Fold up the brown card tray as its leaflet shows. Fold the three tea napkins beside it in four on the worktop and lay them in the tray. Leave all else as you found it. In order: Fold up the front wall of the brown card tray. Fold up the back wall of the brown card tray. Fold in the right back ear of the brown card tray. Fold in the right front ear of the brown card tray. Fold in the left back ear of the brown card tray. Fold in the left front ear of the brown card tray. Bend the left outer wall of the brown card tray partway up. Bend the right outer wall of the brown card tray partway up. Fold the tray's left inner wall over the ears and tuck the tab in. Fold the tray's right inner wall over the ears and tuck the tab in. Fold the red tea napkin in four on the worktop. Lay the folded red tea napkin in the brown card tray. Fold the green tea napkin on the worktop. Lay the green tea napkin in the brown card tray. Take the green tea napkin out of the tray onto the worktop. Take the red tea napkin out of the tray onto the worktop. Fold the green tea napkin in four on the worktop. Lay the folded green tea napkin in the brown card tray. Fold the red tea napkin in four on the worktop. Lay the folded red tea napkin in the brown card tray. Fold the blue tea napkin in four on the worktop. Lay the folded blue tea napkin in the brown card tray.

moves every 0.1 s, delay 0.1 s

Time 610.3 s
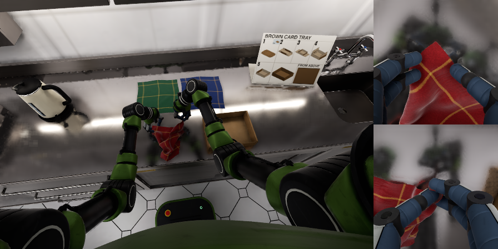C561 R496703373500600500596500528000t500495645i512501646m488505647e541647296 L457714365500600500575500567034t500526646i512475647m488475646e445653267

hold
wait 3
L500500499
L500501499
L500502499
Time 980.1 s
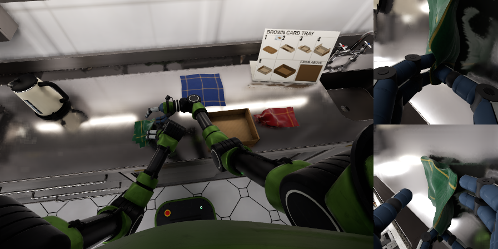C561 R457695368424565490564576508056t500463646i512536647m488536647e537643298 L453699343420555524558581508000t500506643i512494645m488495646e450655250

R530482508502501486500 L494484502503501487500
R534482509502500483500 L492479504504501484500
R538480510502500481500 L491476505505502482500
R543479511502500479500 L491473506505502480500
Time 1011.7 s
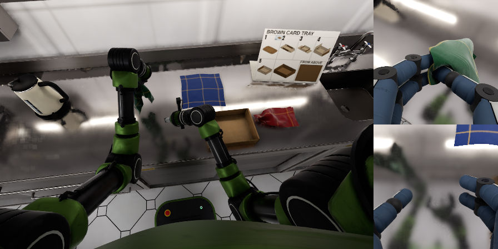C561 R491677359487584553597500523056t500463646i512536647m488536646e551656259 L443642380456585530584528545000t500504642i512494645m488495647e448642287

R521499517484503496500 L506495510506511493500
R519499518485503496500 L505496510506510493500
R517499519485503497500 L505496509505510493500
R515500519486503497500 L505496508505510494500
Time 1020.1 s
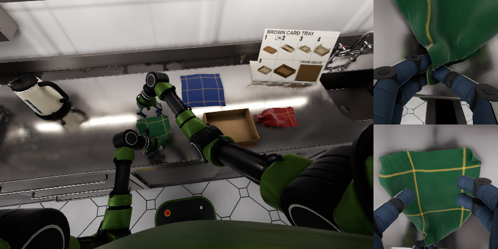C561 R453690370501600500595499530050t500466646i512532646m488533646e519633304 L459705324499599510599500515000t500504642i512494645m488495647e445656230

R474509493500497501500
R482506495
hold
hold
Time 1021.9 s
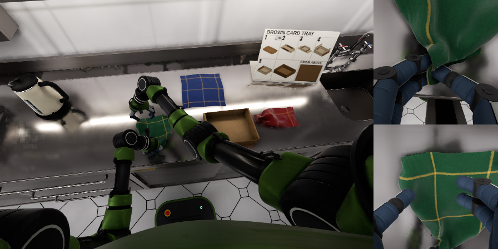C561 R444694368500600500594500533050t500466646i512532646m488533646e514629306 L459705324499599510599500515000t500504642i512494645m488495647e445656230

R500519498
R501521498500502500500
R501521498
R501519498501502500500
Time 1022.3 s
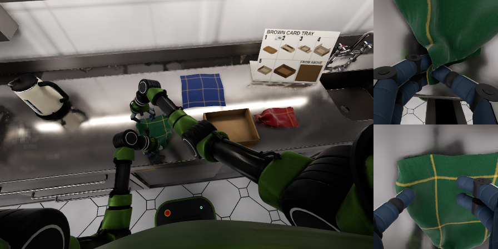C561 R444699368500600499595500532050t500466646i512532646m488533646e513628307 L459705324499599510599500515000t500504642i512494645m488495647e445656230

R501517499
R501514499
R501509499
hold
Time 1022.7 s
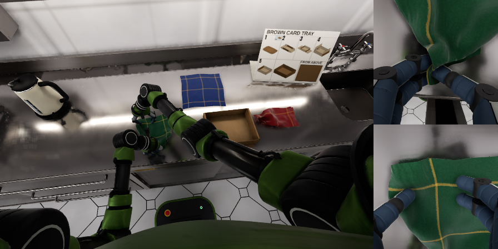C561 R444705368500600500595500530050t500466646i512532646m488533646e512627307 L459705324499599510599500515000t500504642i512494645m488495647e445656230

hold
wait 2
R501500499
R501501499
R501502499
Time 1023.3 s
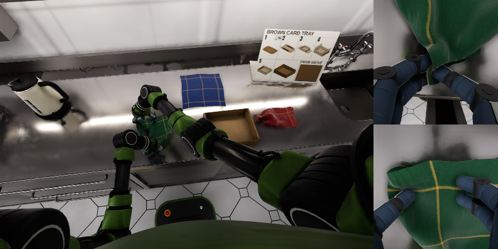C561 R444707368500600500595500530050t500466646i512532646m488533646e512627308 L459705324499599510599500515000t500504642i512494645m488495647e445656230

R501503499
R501503499
R501503499
R501503499
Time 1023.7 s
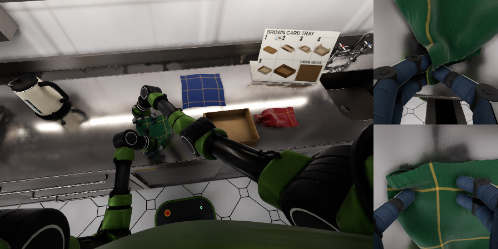C561 R444708368500600500595500530050t500466645i512532646m488533646e512626308 L459705324499599510599500515000t500504642i512494645m488495647e445656230

hold
hold
hold
hold
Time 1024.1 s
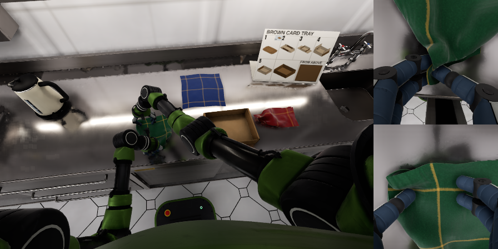C561 R444708369500600500595500530049t500467645i512532646m488533646e511625309 L459705324499599510599500515000t500504642i512494645m488495647e445656230

R502498498
R502492498500501499500
R503485498
R503479498t500499500
R505482499
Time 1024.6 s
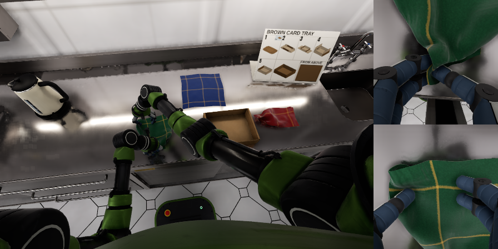C561 R444706368500600500595500530050t500466645i512532646m488533646e512627307 L459705324499599510599500515000t500504642i512494645m488495647e445656230

R506489499t500501500
R506501500t500501500
R505509500
R503515500
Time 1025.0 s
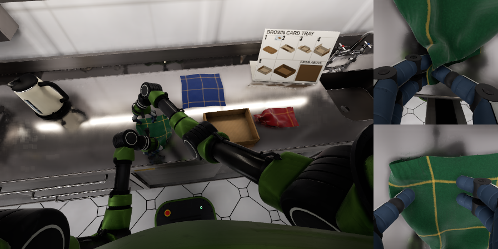C561 R446703368500600500596500530049t500466645i512532646m488533646e514629306 L459705324499599510599500515000t500504642i512494645m488495647e445656230

R502515499
R501511499
hold
hold
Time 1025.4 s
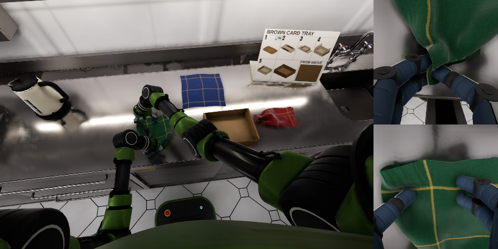C561 R446707368501600500596499529049t500466645i512532646m488533646e513628307 L459705324499599510599500515000t500504642i512494645m488495647e445656230

hold
Rt500499500
R501500499
hold
R501501499
hold
hold
R501502499
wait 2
Rt500498501
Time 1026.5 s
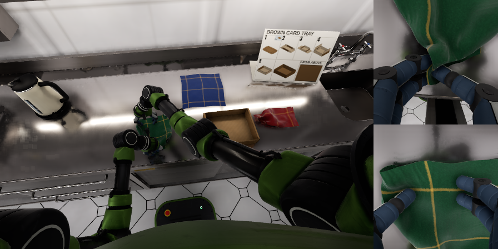C561 R446708369500600500596500530049t500467645i512532646m488533646e513627308 L459705324499599510599500515000t500504642i512494645m488495647e445656230

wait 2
R501501498t500504500i500495500m500496500
Rt500505500
Rm500496500
R502502499t500505500i500496500m500496500
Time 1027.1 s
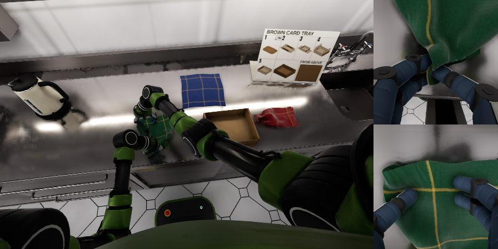C561 R446708369500600500596500530043t500469645i512529646m488530646e513627308 L459705324499599510599500515000t500504642i512494645m488495647e445656230

Rt500505500i500496500m500496500
Ri500496500m500496500
Rt500504500i500496500m500496500
Rt500504500i500496500m500496500
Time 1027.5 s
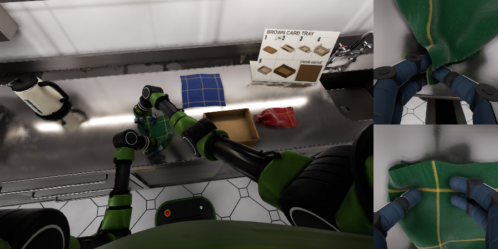C561 R446708369500600500596500530034t500474645i512524646m488525646e513627308 L459705324499599510599500515000t500504642i512494645m488495647e445656230

Rt500504500i500496500m500496500
Rt500504500i500496500m500496500
Rt500504500i500496500m500496500
Ri500496500m500496500
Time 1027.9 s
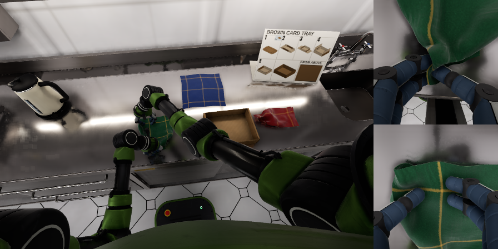C561 R446708369500600500596500530025t500478645i512520646m488520646e513627308 L459705324499599510599500515000t500504642i512494645m488495647e445656230

R502502498t500503501i500496501m500496501
Rt500503501i500496501m500496501
Rt500503501i500495500m500495500
Rt500504501i500494500m500494500
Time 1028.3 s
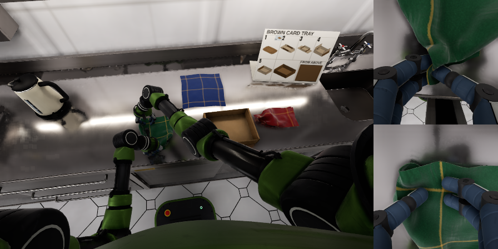C561 R446708369500600500596500530016t500483645i512515647m488516647e513627308 L459705324499599510599500515000t500504642i512494645m488495647e445656230

Rt500504500i500494499m500494499
Rt500505500i500494500m500494500
Rt500505500i500494500m500494500
Ri500495500m500494500
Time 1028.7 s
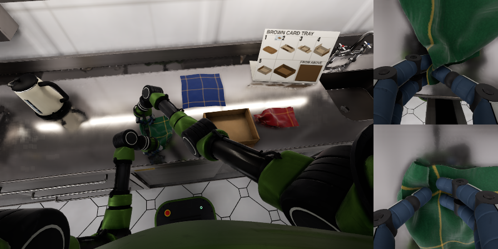C561 R446708369500600500596500530005t500487645i512508647m488510647e513627308 L459705324499599510599500515000t500504642i512494645m488495647e445656230

Rt500504500i500494499m500494499
R502502499t500499500i500494499m500493499
Rt500499500i500495500
Rt500501499i500499499m500499499
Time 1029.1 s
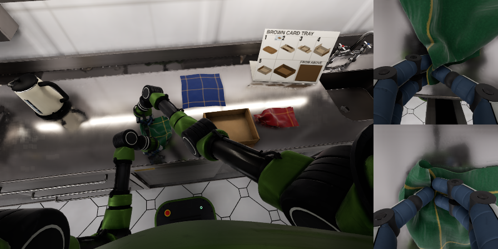C561 R446708369500600500596500530000t500489645i512504647m488504647e513627308 L459705325499599510599500515000t500504642i512494645m488495647e445656230

Rt500513495i500491496m500492496
R501501498t500524488i500483490m500485491
R501501498t500528483i500478487m500479488
Rm500481489
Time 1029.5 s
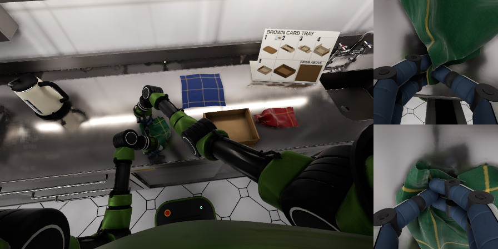C561 R446708369500600500596500530000t500496643i512500645m488500644e513627308 L459705324499599510599500515000t500504642i512494645m488495647e445656230

R502501499
R501501499t500521487
hold
R501502498m500483490
hold
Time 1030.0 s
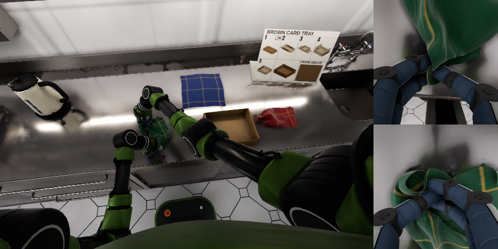C561 R446708368500600500596500530000t500497642i512499644m488499644e513627308 L459705324499599510599500515000t500504642i512494645m488495647e445656230

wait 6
R501502499
hold
hold
hold
hold
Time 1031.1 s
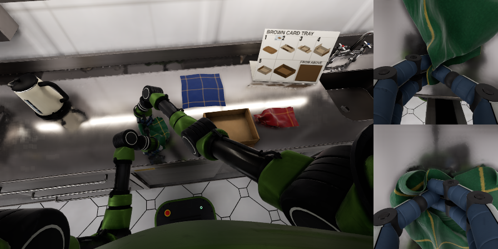C561 R446708369500600500596500530000t500497642i512499644m488499644e512627308 L459705324499599510599500515000t500504642i512494645m488495647e445656230

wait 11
R501501498
hold
hold
hold
R501500498t500520487i500483490
R501499498t500509494i500495496m500496496
R501498498t500484502i500520502m500517502
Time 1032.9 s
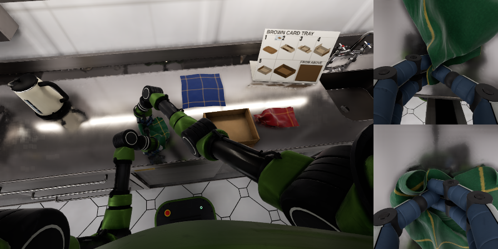C561 R446708369500600500596500530000t500497642i512499644m488499644e513627308 L459705324499599510599500515000t500504642i512494645m488495647e445656230

Rt500469504i500536502m500531503
R500497499i500535502m500538502
Rt500471502i500530500m500526501
Rt500477500i500519499m500514500
